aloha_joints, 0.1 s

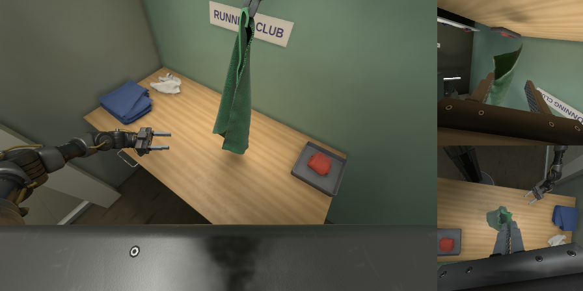R joints 150 10 -140 83 -11 75 -141, 501 -59 1512, -17 36 -92, 31 90 29, 4. L joints 49 48 -84 69 -16 63 39, 519 227 1042, 3 -100 -9, 100 3 0, 59. Torso joints 941. Base. Head 0 57. Camera 121 0 1624, 54 0 -84, 0 -100 0
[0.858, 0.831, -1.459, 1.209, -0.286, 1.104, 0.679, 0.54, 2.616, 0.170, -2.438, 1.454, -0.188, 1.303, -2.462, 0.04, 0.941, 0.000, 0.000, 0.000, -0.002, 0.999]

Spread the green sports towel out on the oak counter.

[0.858, 0.830, -1.460, 1.208, -0.286, 1.104, 0.679, 0.54, 2.622, 0.158, -2.457, 1.453, -0.159, 1.310, -2.518, 0.01, 0.941, 0.000, 0.000, 0.000, -0.002, 0.999]
